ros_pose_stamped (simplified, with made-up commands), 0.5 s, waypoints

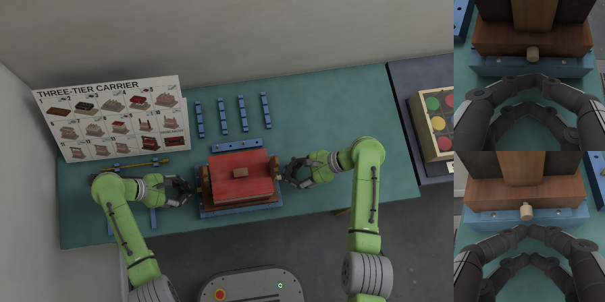R 487 -149 44, 1 68 -73, 100 -2 0, 0, tips 18 -8 147, 18 5 145, -18 7 146, -18 -6 146. L 487 174 44, 0 -68 -73, -100 0 0, 0, tips 18 9 147, 18 0 143, -18 -5 146, -18 4 146. Base. Camera 268 67 1235, 26 -3 -96, -14 -99 -1
right_pose: {position: {x: 0.4874, y: -0.1492, z: 0.0442}, orientation: {x: -0.665, y: -0.652, z: -0.259, w: 0.256}}
right_gripper: {position: 0.0000}
right_thumb: {thumb_x: 0.0181, thumb_y: -0.0076, thumb_z: 0.1466}
right_index: {index_x: 0.0184, index_y: 0.0054, index_z: 0.1450}
right_middle: {middle_x: -0.0184, middle_y: 0.0065, middle_z: 0.1457}
right_ring: {ring_x: -0.0184, ring_y: -0.0065, ring_z: 0.1458}
left_pose: {position: {x: 0.4870, y: 0.1739, z: 0.0440}, orientation: {x: 0.657, y: -0.660, z: 0.258, w: 0.258}}
left_gripper: {position: 0.0000}
left_thumb: {thumb_x: 0.0183, thumb_y: 0.0087, thumb_z: 0.1467}
left_index: {index_x: 0.0184, index_y: 0.0001, index_z: 0.1429}
left_middle: {middle_x: -0.0184, middle_y: -0.0050, middle_z: 0.1460}
left_ring: {ring_x: -0.0184, ring_y: 0.0045, ring_z: 0.1460}
base: {forward: 0.0000, left: 0.0000, turn_left: 0.000}

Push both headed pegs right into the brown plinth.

right_pose: {position: {x: 0.4884, y: -0.1511, z: 0.0443}, orientation: {x: -0.665, y: -0.651, z: -0.260, w: 0.257}}
right_thumb: {thumb_x: 0.0182, thumb_y: -0.0053, thumb_z: 0.1454}
right_index: {index_x: 0.0184, index_y: 0.0038, index_z: 0.1450}
right_middle: {middle_x: -0.0184, middle_y: 0.0034, middle_z: 0.1444}
right_ring: {ring_x: -0.0184, ring_y: -0.0033, ring_z: 0.1444}
left_pose: {position: {x: 0.4891, y: 0.1720, z: 0.0444}, orientation: {x: 0.657, y: -0.660, z: 0.258, w: 0.258}}
left_thumb: {thumb_x: 0.0182, thumb_y: 0.0055, thumb_z: 0.1448}
left_index: {index_x: 0.0184, index_y: -0.0027, index_z: 0.1441}
left_middle: {middle_x: -0.0184, middle_y: -0.0007, middle_z: 0.1442}
left_ring: {ring_x: -0.0184, ring_y: 0.0007, ring_z: 0.1441}
base: {forward: 0.0000, left: -0.0001, turn_left: 0.000}
